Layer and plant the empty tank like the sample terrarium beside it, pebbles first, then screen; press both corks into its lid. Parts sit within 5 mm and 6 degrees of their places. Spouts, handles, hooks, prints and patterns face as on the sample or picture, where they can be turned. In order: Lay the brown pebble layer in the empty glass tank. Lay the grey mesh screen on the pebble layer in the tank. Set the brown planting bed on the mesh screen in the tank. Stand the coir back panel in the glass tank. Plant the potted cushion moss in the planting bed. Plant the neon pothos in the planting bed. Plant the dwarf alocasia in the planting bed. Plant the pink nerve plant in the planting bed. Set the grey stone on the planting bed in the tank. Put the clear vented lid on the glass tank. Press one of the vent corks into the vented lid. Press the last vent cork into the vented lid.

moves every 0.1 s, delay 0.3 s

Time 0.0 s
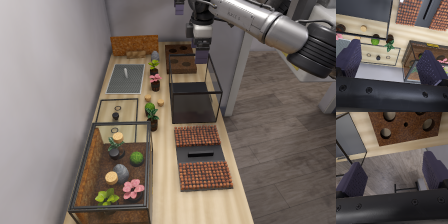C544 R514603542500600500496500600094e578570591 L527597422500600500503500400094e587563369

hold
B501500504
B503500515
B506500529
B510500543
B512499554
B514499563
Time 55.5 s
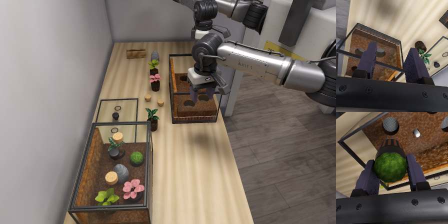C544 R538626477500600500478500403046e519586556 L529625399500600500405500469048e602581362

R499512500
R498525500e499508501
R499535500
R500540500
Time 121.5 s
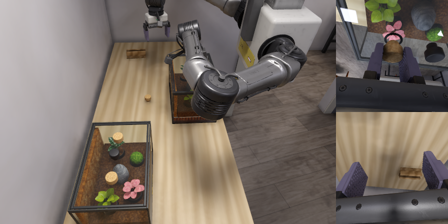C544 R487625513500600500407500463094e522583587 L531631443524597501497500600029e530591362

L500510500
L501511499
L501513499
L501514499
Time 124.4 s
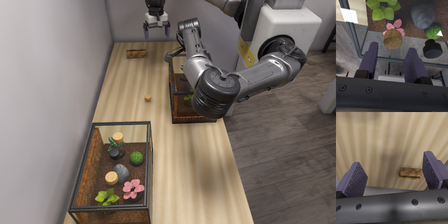C544 R487625513500600500407500463094e522583587 L530627443523597501497499600045e531589362

L451502517500500506500e485499522
L450511518500500505500e484506523
L452518517500500505500e484509524
L455525516500500505500e485512523
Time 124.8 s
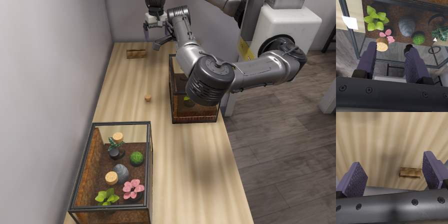C544 R487625513500600500407500463094e522583587 L515621448516599500497500600049e527584368

L457530515500500506500
L461536513500500505500
L465540512500500505500
L470545510500500505500
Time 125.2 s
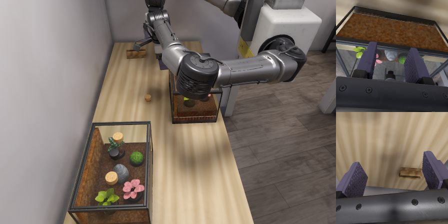C544 R487625513500600500407500463094e522583587 L495629455510600500497500600049e520588378

L476548509500500504500e493521514
L482551506500500504500
L488552504
L494548502
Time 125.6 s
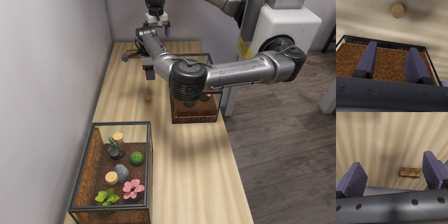C544 R487625513500600500407500463094e522583587 L480647460503600500497500600049e515597386

L498538501500500501500
L499525500
hold
L500502500
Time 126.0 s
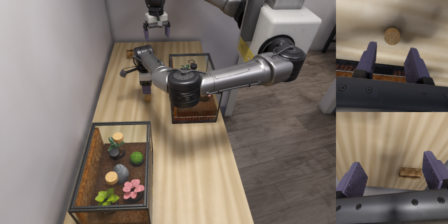C544 R487625513500600500407500463094e522583587 L476669462501600500497500600049e513610391

hold
hold
L500509500
L500517500500500500490
L500518500
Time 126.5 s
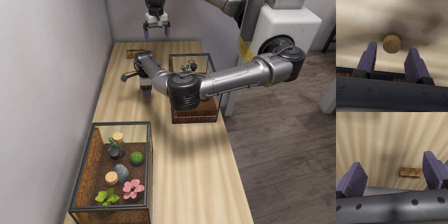C544 R487625513500600500407500463094e522583587 L476672462500600500497500600049e513611391

L500515500
L500508500
L500503500
hold
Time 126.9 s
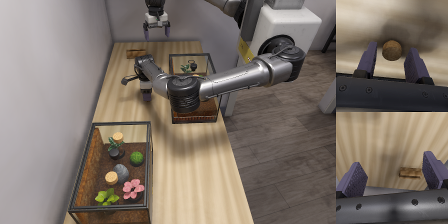C544 R487625513500600500407500463094e522583587 L475677462500600500497500600043e514615392

L500500500500500500462
hold
hold
hold
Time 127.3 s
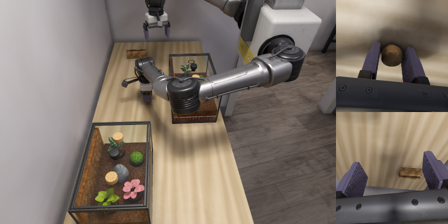C544 R487625513500600500407500463094e522583587 L475680462500600500497500600039e514616392

L500493500e499492500
L500481500
L501467500
L502456501
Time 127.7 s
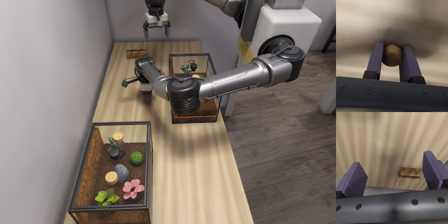C544 R487625513500600500407500463094e522583587 L475680462500600500497500600030e514616392

L504449501
L508447502e501469497
L513448504
L517450505
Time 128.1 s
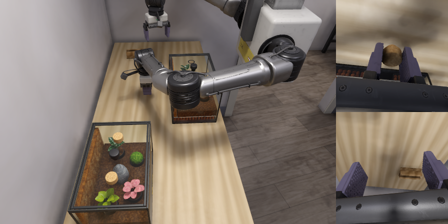C544 R487625513500600500407500463094e522583587 L476666462500600500497500600030e513608390

L523454507
L529458509
L536464511e503477500
L542472513e503477501
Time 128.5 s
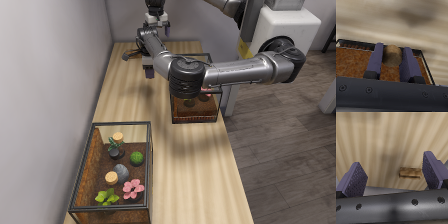C544 R487625513500600500407500463094e522584587 L481643464500600500497500600030e514596389

L546481514
L549490515
L551499516
L551507516
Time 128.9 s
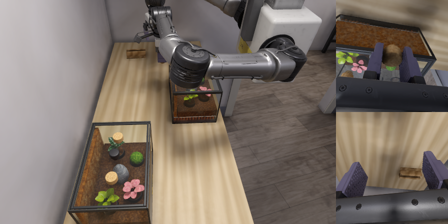C544 R487625513500600500407500463094e521583587 L499626469500600500497500600030e516584389

L543512514e496498515
L532515510
L519513506
hold
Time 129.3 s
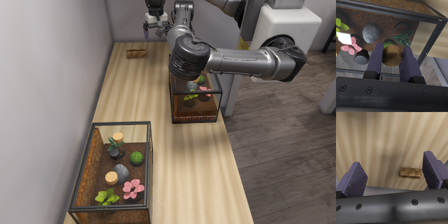C544 R487625513500600500407500463094e522583587 L519626475499600500497500600030e515582393

L501502501
hold
hold
L499504500
